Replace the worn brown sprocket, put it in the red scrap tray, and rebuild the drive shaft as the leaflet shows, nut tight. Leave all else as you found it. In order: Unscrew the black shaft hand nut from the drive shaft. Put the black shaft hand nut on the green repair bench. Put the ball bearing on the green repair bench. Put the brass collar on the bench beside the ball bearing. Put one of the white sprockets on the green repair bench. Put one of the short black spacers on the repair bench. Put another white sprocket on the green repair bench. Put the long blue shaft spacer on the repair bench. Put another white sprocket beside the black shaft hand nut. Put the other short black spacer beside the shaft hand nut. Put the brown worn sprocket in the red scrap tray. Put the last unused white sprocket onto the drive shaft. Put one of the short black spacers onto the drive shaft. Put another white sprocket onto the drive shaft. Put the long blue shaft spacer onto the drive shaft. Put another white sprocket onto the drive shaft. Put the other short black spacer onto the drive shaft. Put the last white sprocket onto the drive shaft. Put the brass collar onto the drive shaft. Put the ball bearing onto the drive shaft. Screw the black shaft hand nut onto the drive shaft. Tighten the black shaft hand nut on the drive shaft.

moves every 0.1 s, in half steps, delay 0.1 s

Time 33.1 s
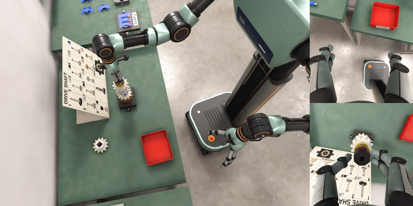C567 R439721382500600501532501405046t500468646i512530646m488530646e512675413 L552737296453587483466500594126t500575645i512426647m488426647e659688312

R501498502498616501500
R501498502500616500500i500501500
R502498503500616500500
R503498501500616500500
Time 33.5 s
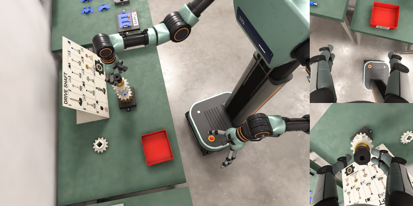C567 R439721382500600500450500413047t500468646i512531646m488532647e512675413 L552737296453587483466500594126t500575645i512426647m488426647e659688312

R503500501500618500500
R501498502498616501500
R502498503498618501500
R502498503500616500500
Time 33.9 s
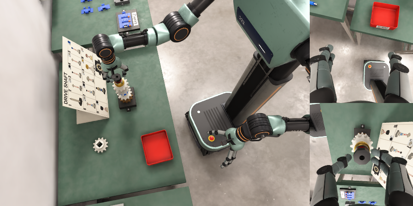C567 R439721382500600500402500480047t500468646i512531646m488532647e512675412 L552737296453587483466500594126t500575645i512426647m488426647e659688312

R501498502500614500500
R501498502500616500500
R503498501500616500500
R503496501500616500500
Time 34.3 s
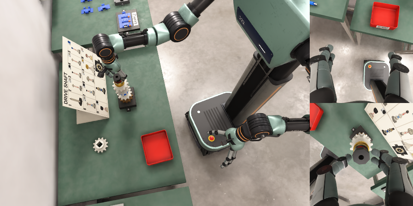C567 R439721382500600500419500559047t500468646i512531646m488532647e512675413 L552737296453587483466500594126t500575645i512426647m488426647e659688312

R503498501500614500500
R501498502500614500500
R502498503500616500500t500504500i500496501m500495500
R502498503501614502500t500505500
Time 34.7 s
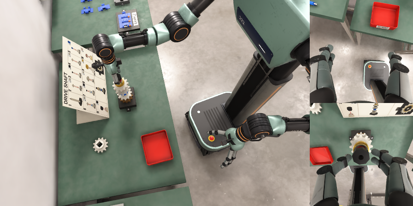C567 R439721382501600500490500600047t500468646i512531646m488532647e511675413 L552737296453587483466500594126t500575645i512426647m488426647e659688312

R502498503501606502500t500505500i500496500m500494500
R501498502500566500500t500500499i500494500m500494500
R502498503500522500500t500503499i500498499m500498499
R500498504500498500500t500510497i500494498m500495498
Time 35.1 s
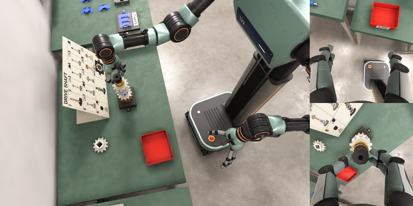C567 R439721382500600500556500583039t500470646i512527647m488526647e512675412 L552737296453587483466500594126t500575645i512426647m488426647e659688312

R502498503500486500500t500517496i500490497m500491497
R502498503500450500500t500519495i500489497m500489497
R503498505500410500500t500520494i500488497m500488497
R503496505500386500500t500518494
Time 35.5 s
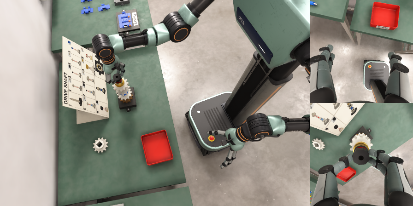C567 R439721382500600500544500590034t500472645i512524646m488523646e512675412 L552737296453587483466500594126t500575645i512426647m488426647e659688312

R503496505500382500500t500517495i500489497m500490497
R502496503500382500500t500516495i500490497m500491497
R502496503500382500500t500515495i500491497
R502496503500384500500t500514496i500491498m500492498
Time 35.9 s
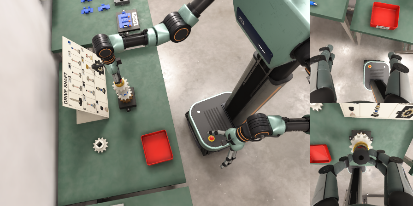C567 R439721382500600501464499593034t500473645i512524646m488523646e512675412 L552737296453587483466500594126t500575645i512426647m488426647e659688312

R502496503500384500500
R502496503499384498500
R502496503499382498500t500513496
R503496505500384500500
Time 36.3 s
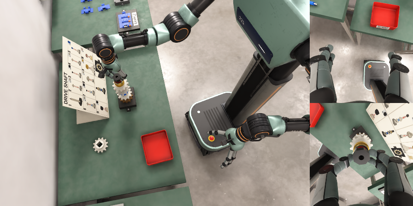C567 R439721382500600501406500535034t500473645i512524646m488523646e512675412 L552737296453587483466500594126t500575645i512426647m488426647e659687312

R505496504500382500500
R504496502500384500500
R504496502500384500500t500511496i500491497
R505496504500386500500
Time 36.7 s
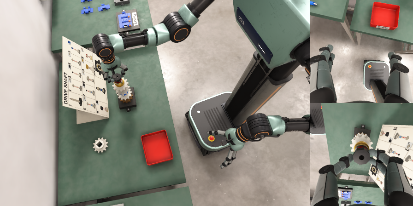C567 R439721382500600500411500454034t500473645i512525646m488524646e512676413 L552737296453587483466500594126t500575645i512426647m488426647e659687312

R504496502500384500500t500511497
R504494502502384499500i500490497
R504494502502382499500
R505494504502382499500t500512496i500489497m500489496
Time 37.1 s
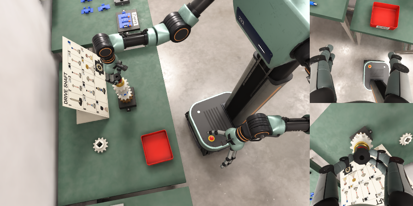C567 R439721382499600500474500403034t500474645i512525646m488524646e512676413 L552737296453587483466500594126t500575645i512426647m488426647e659687312

R505494504500384500500
R505494504500382500500
R505494504502382499500
R505494504502384499500
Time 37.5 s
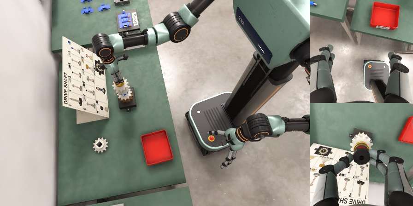C567 R439721382500600500555500417034t500473645i512525646m488524646e512676413 L552737296453587483466500594126t500575645i512426647m488426647e659687312

R505494504500386500500t500513496m500490497
R506494506500384500500
R504494507500392500500
R504494507500430500500
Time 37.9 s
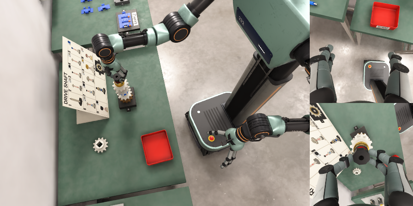C567 R439721382500600500599500485034t500473645i512524646m488523646e512675413 L552737296453587483466500594126t500575645i512426647m488426647e659687312

hold
hold
hold
R502498503500500500500
hold
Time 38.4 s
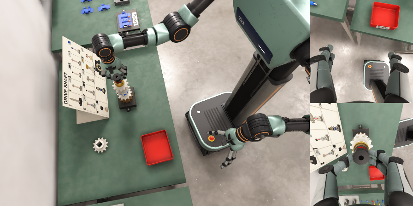C567 R439721382500600500599500516034t500473645i512524646m488523646e512675413 L552737296453587483466500594126t500575645i512426647m488426647e659687312

hold
hold
R502498503500500500500
hold
hold
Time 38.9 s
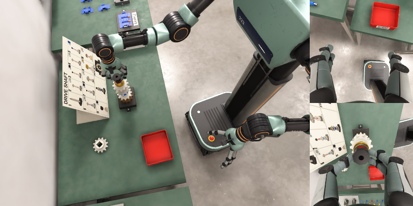C567 R439721381500600500599500517034t500473645i512524646m488523646e511675412 L552737296453587483466500594126t500575645i512426647m488426647e659687312

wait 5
R503496505500504500500t500512497i500492498m500493498
R503494505500506500500t500504499i500497499m500497499
R503494505500508500500t500499500i500501500m500501500
R503494505501514502500t500498500i500502500m500502500
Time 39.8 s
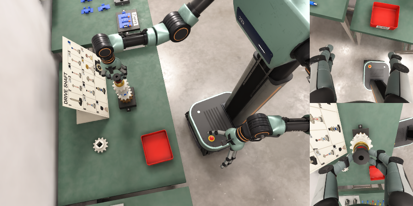C567 R439721382500600500599500515035t500472645i512524646m488524646e511675412 L552737296453587483466500594126t500575645i512426647m488426647e659688312

R503494505501548502500t500497500i500503500m500503500
R504496502500584500500t500497500i500504500m500503500
R503500501499602498500
R501500502500604500500t500499500i500503500m500503500
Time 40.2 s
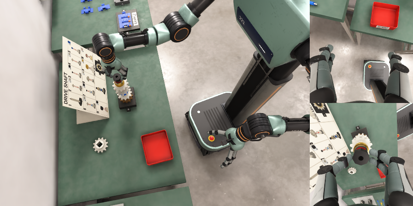C567 R439720382500600500598500481041t500469645i512527646m488527646e512675412 L552737297453587483466500594126t500575645i512426647m488426647e659687312

R501500502500604500500i500503500m500503500
R503498501498606501500i500502501m500503501
R501498502500606500500i500502501
R502498503500606500500
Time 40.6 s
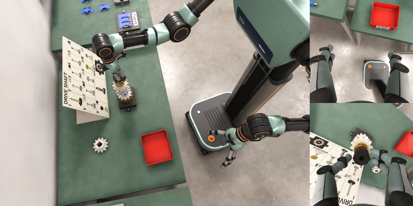C567 R439721382500600500558500419045t500468645i512530646m488530646e512675413 L552737296453587483466500594126t500575645i512426647m488426647e659688312

R501498502500606500500t500499500m500501500
R503500501500608500500t500504500i500496500m500496500
R501500502500606500500t500505500i500495500m500495500
R501500502498596501500i500495500m500495500
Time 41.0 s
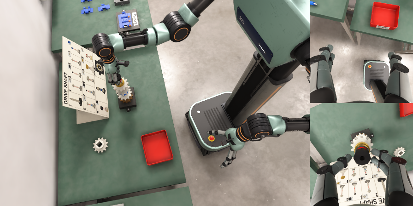C567 R439721382500600501484501401046t500468645i512531647m488531647e511675412 L552737296453587483466500594126t500575645i512426647m488426647e659688312

R501498502498560501500t500505500i500495500m500495500
R504498502500520500500t500501500i500498500m500498500
R502498503500498500500t500507498i500494498m500494498
R502498503500486500500t500512496i500490497m500489497
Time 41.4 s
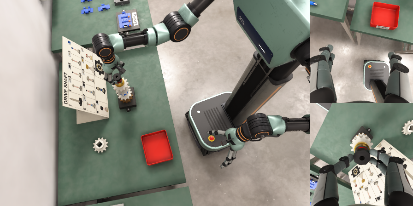C567 R439721382500600500443500418036t500473645i512526647m488527647e512675413 L552737296453587483466500594126t500575645i512426647m488426647e659688312

R502498503500452500500t500512496
R504496502500416500500t500513496i500490497m500489497
R504494502500398500500t500512497
R503494501500394500500i500489497
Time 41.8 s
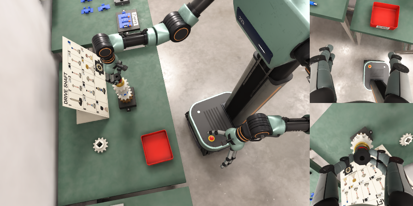C567 R439721382500600500473500404033t500475645i512525646m488525646e512675413 L552737296453587483466500594126t500575645i512426647m488426647e659688312

R503494501500394500500t500513496m500488497
R504494502500394500500t500512496m500489497
R504494502500392500500i500490497
R504494502500392500500
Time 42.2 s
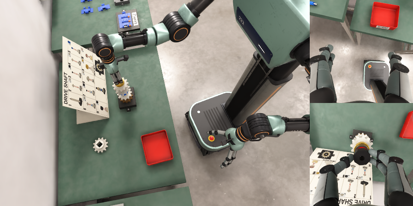C567 R439721382500600500546500411033t500475645i512525646m488525646e511675413 L552737296453587483466500594126t500575645i512426647m488426647e659687312

R504496502500394500500t500511497i500491498m500490498
R504496502500392500500
R504496502500396500500
R504498502500402500500
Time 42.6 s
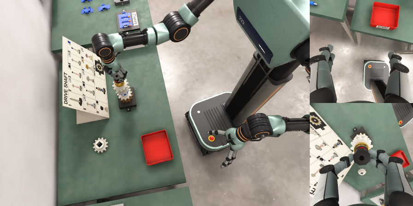C567 R439720382500600500595500469033t500474645i512524646m488525646e511675413 L552737296453587483466500594126t500575645i512426647m488426647e659687312

R504498502500436500500t500511497i500493498m500492498
hold
Rt500510497m500493498
Ri500494498
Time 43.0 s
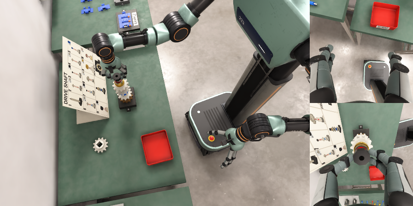C567 R439720382500600500599500516033t500474645i512524646m488525646e511675412 L552737296453587483466500594126t500575645i512426647m488426647e659688312

Rt500508498i500495499m500495499
R504498502500504500500t500503500i500498500m500498500
R504498502500506500500t500499500i500501500m500501500
R504498502500508500500t500498500i500502500m500502500
R504498502500514500500t500497500i500504500m500504500
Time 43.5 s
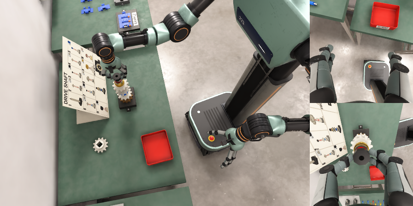C567 R439720382500600500599500514035t500473646i512525647m488525647e512675412 L552737296453587483466500594126t500575645i512426647m488426647e659688312

R504498502500548500500t500496500i500505500m500505500
R501500502500584500500t500496500i500505500m500505500
R501500502500602500500
R501498502500604500500t500499500
